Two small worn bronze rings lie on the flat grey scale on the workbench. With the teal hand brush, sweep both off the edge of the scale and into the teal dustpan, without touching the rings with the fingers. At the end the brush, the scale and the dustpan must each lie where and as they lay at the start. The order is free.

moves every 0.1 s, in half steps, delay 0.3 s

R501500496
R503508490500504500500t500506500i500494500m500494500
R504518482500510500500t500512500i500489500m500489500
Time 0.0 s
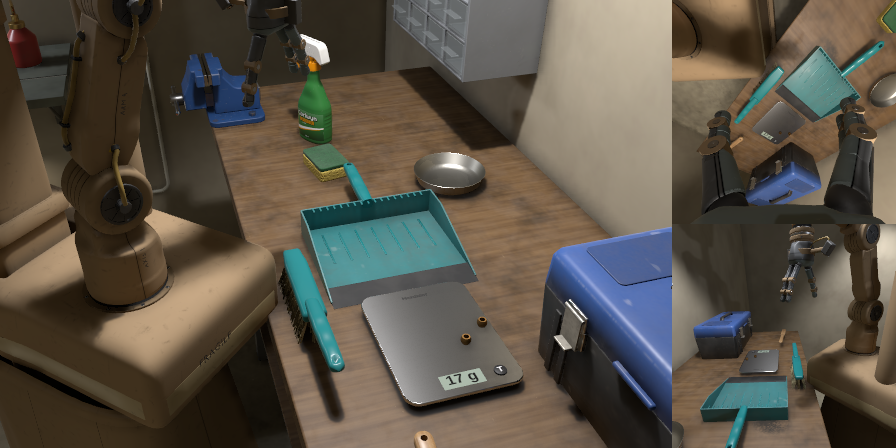C534 R477592474500600500550500587106t500437622i510562623m490562623e438555441

R511538465500520500500i500489500m500489500
R516560444500532500500t500510499i500490499m500490499
R520576430500540500500t500507499i500490499m500490499
R523586424500546500500t500506500i500489500m500489500
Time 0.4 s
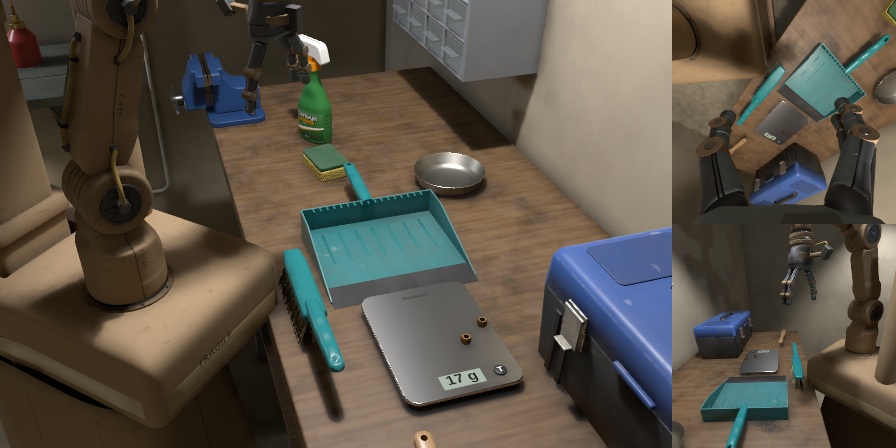C534 R478595471500600500554500584096t500444623i510555624m490555624e437554440

R525592423500548500500t500505500i500495500m500495500
R523592424498546498500t500506500i500495500m500495500
R520592430498542498500t500500501i500496500m500496500
R519594438498536500500t500513500i500485499m500485499
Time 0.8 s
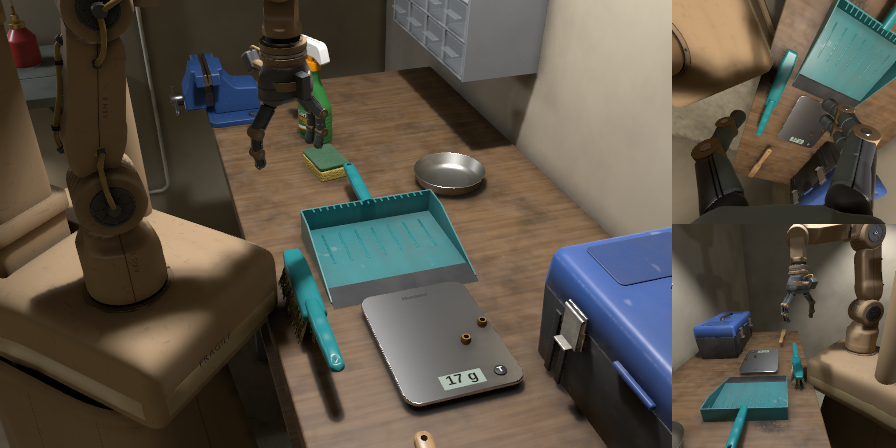C534 R482613456499600501578500563075t500453622i510543623m490543623e433553435

R515594448498530500500t500501500i500499500m500499500
R514590458498522498500t500505499i500498500m500498500
R508574469500514498500t500498499i500506500m500506500
R505552480500508500500i500504500m500504500
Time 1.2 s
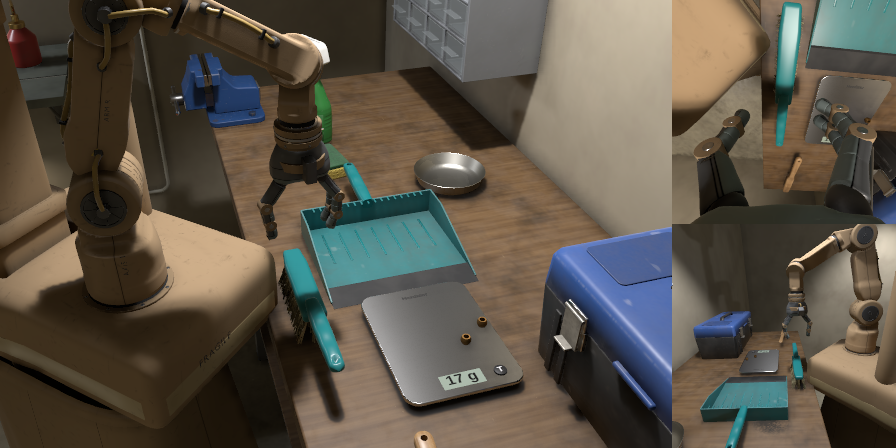C534 R486634442499600500593501537061t500460623i510535623m490535623e438554434

R503528490498504500500
R503510496t500499500
hold
hold
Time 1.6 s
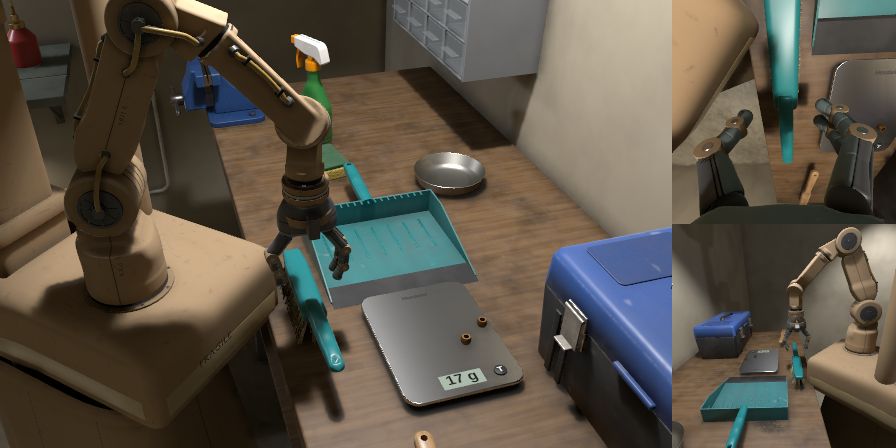C534 R488648437499600500596501527064t500460622i510538623m490538623e447557433

hold
hold
R501500496
R501500494
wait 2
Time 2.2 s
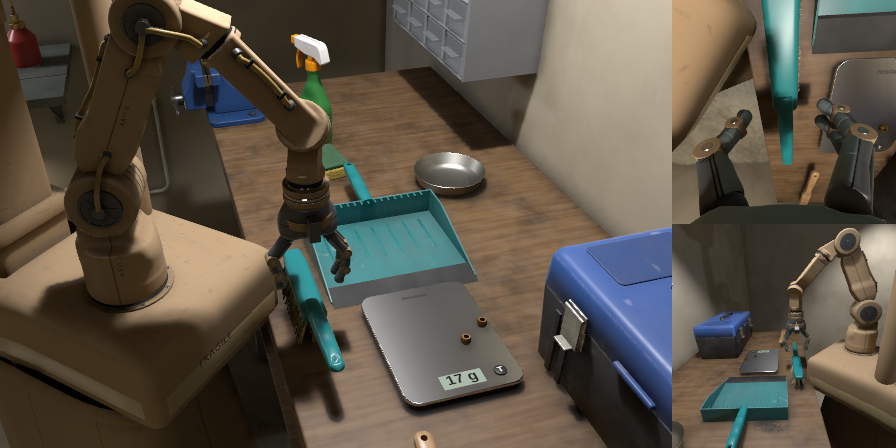C534 R488649437500600500596500527065t500459622i510539623m490539623e448557433

R500502498t500501500i500499500m500499500
R500512498t500505500i500495500m500495500
R500526498502500498500
R500538498i500495500m500495500
R500546498500502500500t500504500i500495500m500495500
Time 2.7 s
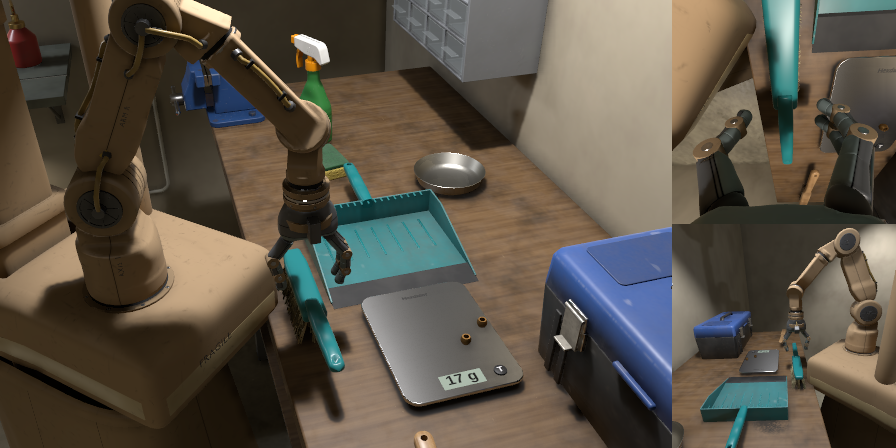C534 R488649437500600500596500527065t500459622i510539623m490539623e448557433

R502542498t500505500i500495500m500495500
R502532498i500495500m500495500
R500516498t500505500i500495500m500495500
R498504498t500505500i500495500m500495500
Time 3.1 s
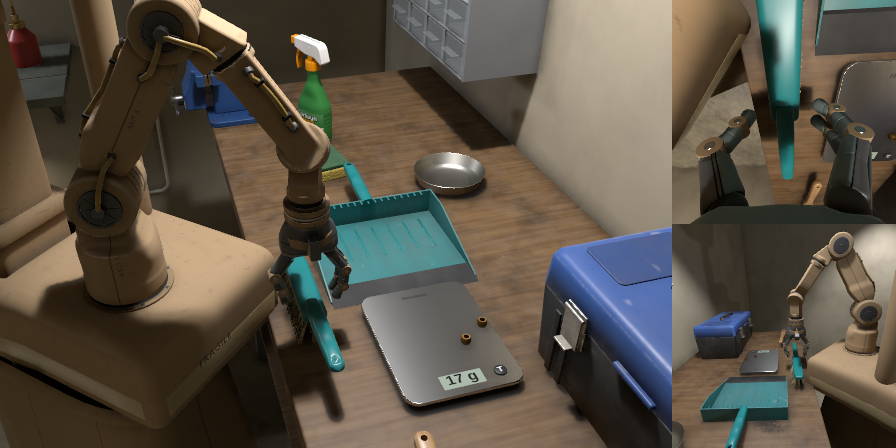C534 R488657437500600500597500526055t500464622i510534623m490534623e454559434

Rt500505500i500495500m500495500
Rt500505500i500495500m500495500
Rt500505500i500495500m500495500
Rt500505500i500495500m500495500
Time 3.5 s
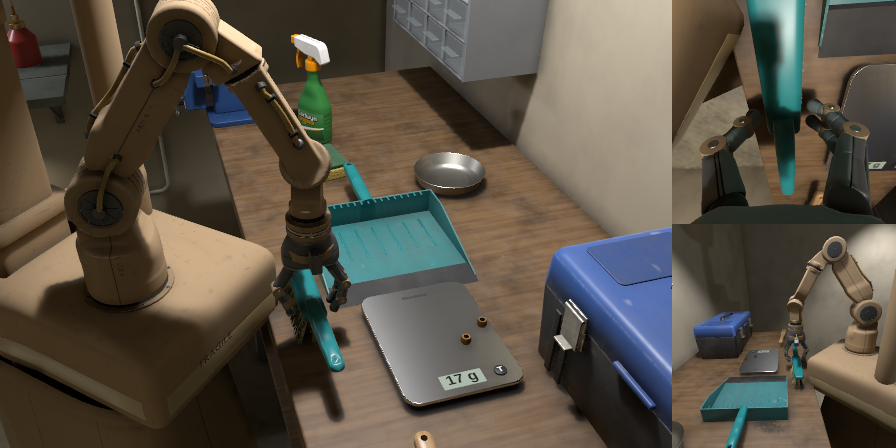C534 R488661437500600500597500526044t500470622i510529623m490529623e457561434

Rt500505500i500495500m500495500
Rt500501500i500499500m500499500
Rt500513496i500490497m500490497
Rt500526489i500480493m500480493
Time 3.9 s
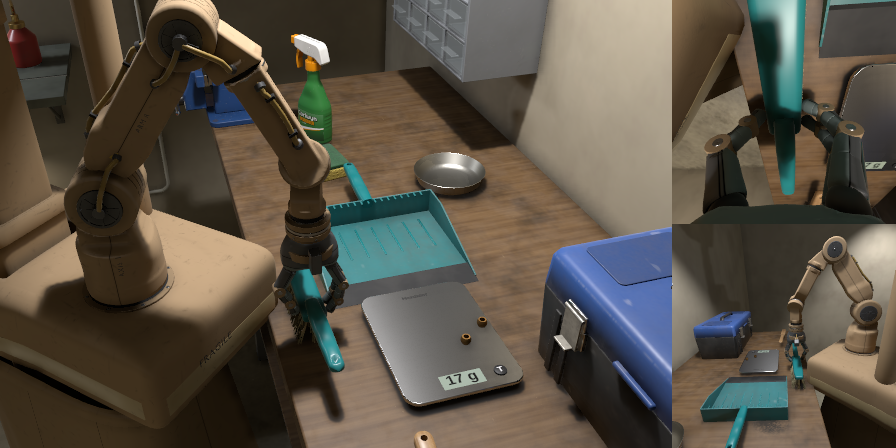C534 R488661437500600500597500526034t500475622i510524623m490524623e457561434

R501498496t500534482i500473489m500473489
R505486493502502500500
R512470486504508501500t500533482i500472488m500472488
R524452475506518501500t500532483
R533444468506528501500
R539458463504542501500
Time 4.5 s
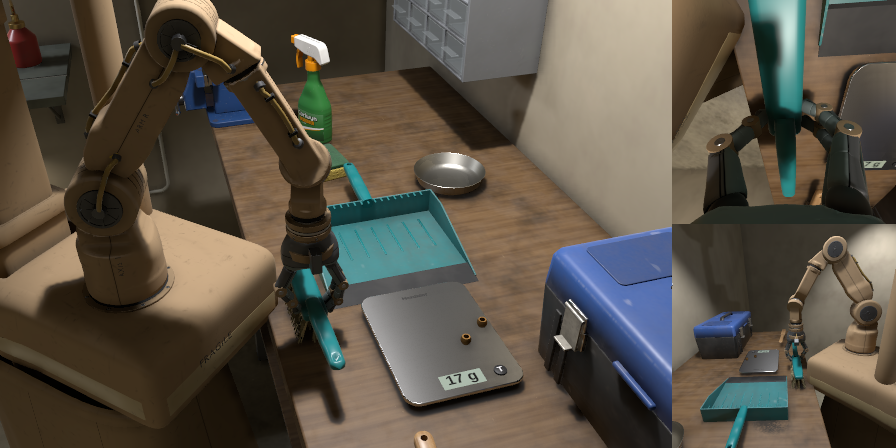C534 R488660436500600501597500525030t500478621i510522623m490522623e456561434

R540480459504554499500
R540496461502558498500
R541500467500558498500
R540502471500558498500
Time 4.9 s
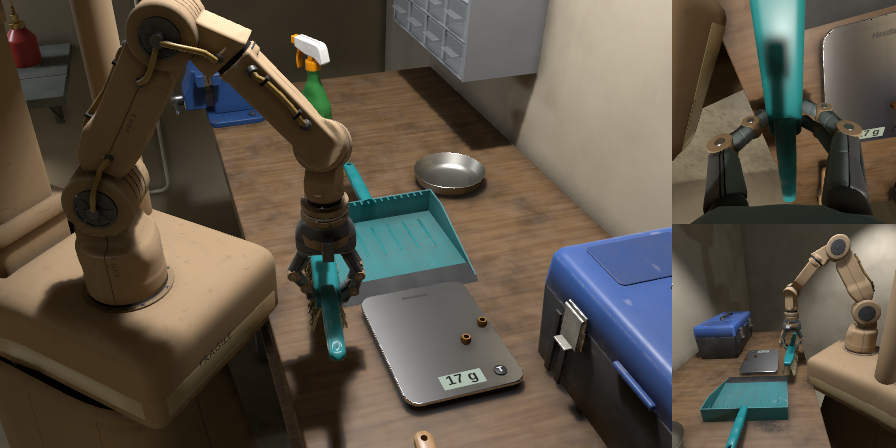C534 R495650430500600504600500504029t500478621i510522623m490522623e454560430

R542500474499558496500
R542500476499558496500
R543500480501558496500
R547500482501558496500
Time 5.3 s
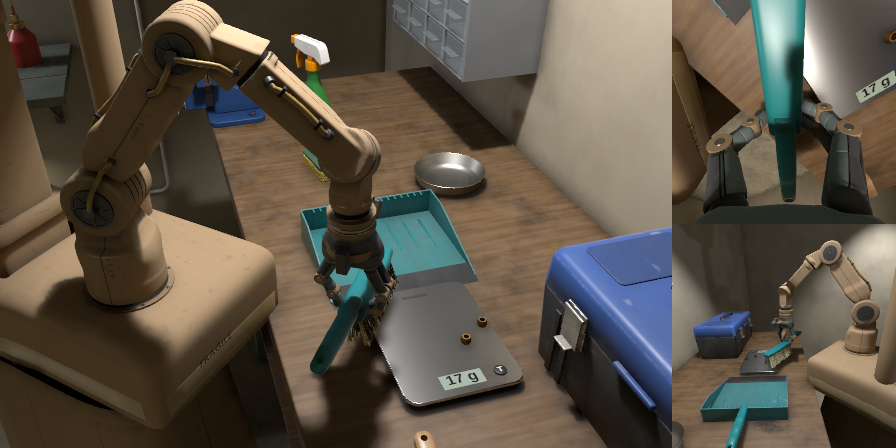C534 R504650423503600505592499460029t500478621i510522623m490522623e459563427

R549500485498558498500
R552500487498558498500
R552500489499556496500
R544500492499546496500
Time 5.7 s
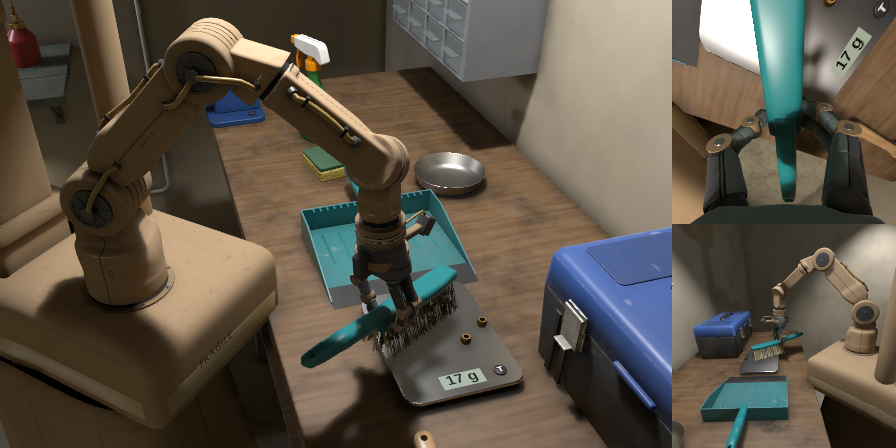C534 R514650418507600502565497424029t500478621i510522623m490522623e464567425

R533500495498532498500
R517498496500516498500
R504498499500506498500
hold
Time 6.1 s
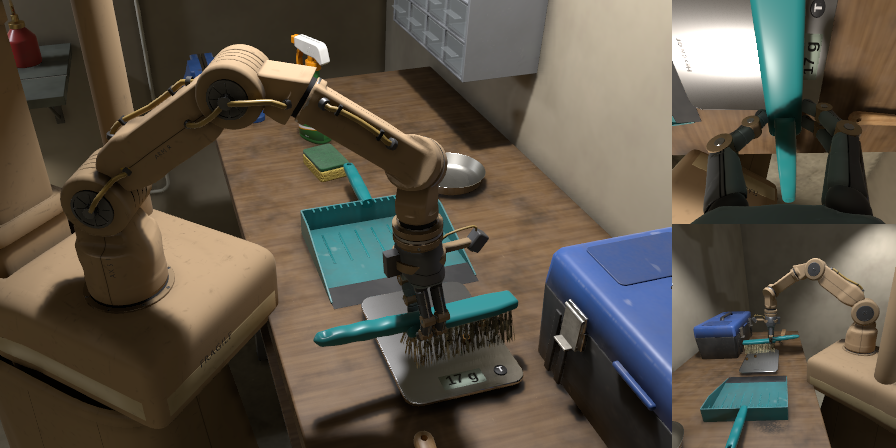C534 R525651416508600498530496405029t500478621i510522623m490522623e471575425

hold
R498498498500498498500
hold
R498504498
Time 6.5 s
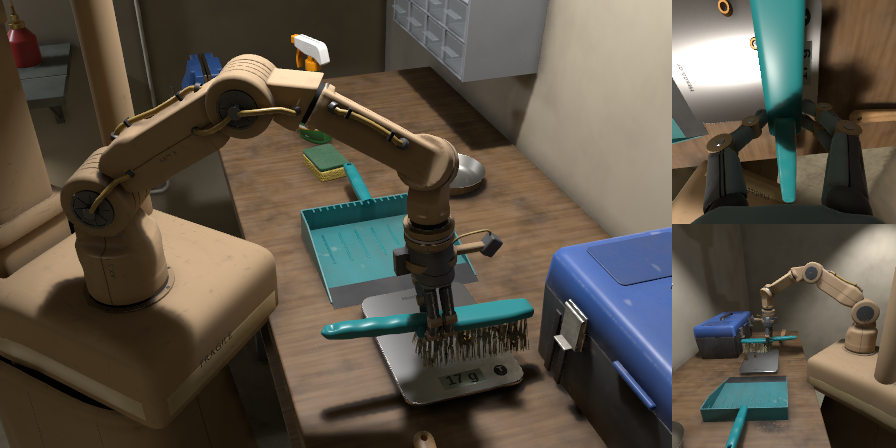C534 R527651416508600497522495402029t500478621i510522623m490522623e473577425

R498514500
R498522500
R498522498
R498516502500500500500
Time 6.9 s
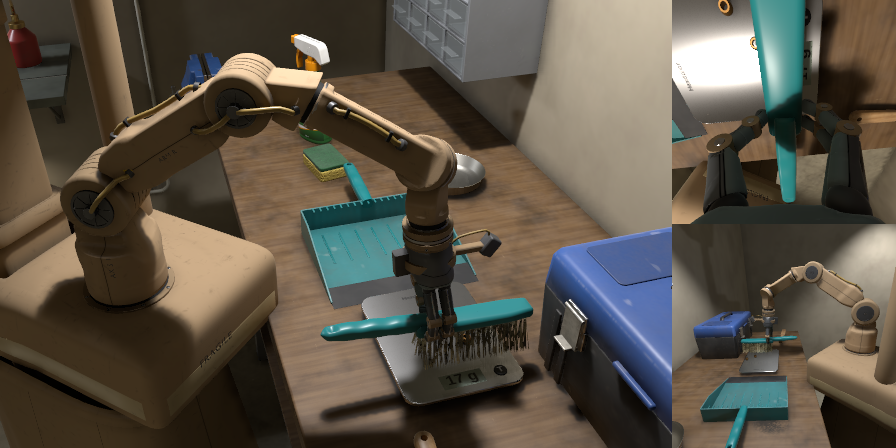C534 R527651416508600497522495403029t500478621i510522623m490522623e473577425

R497508508
R493500519
R489498533
R482498554502496500500
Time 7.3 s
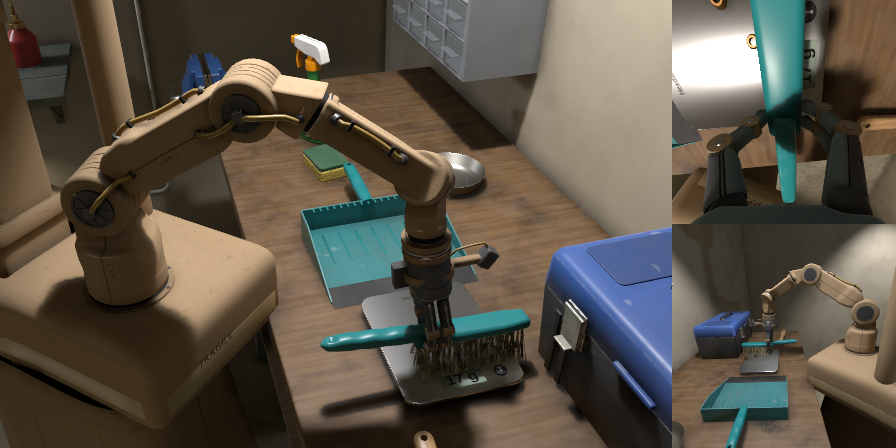C534 R527656416508600497522495403029t500478621i510522623m490522623e474578425

R477498578502492500500
R461498636506482501500
R439498718514470504500
R434498727515470506500
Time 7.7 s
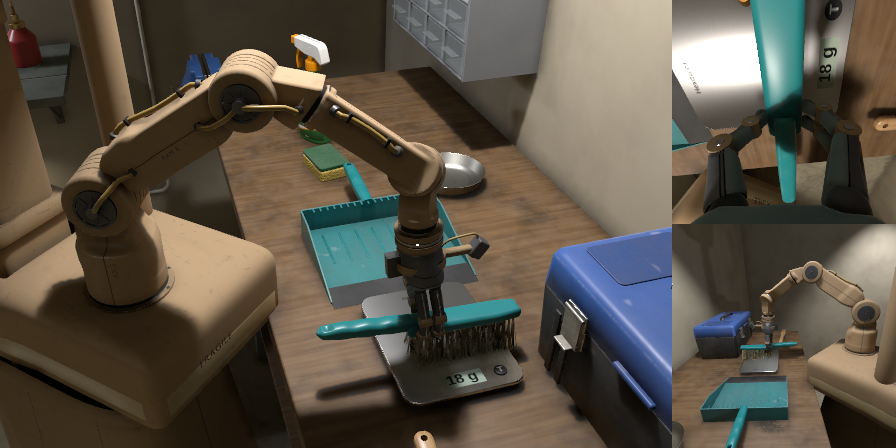C534 R525657424508600497524495403029t500478621i510522623m490522623e473576429

R451496661510478503500
R474496587506488501500
R489498539
R497490508
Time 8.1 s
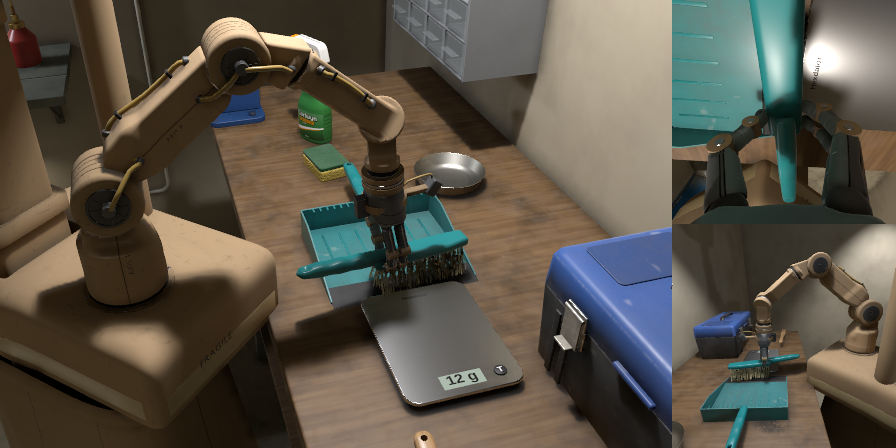C534 R514657464506600504541501409029t500478621i510522623m490522623e468573446

R504476488
R504474482
hold
R501496496
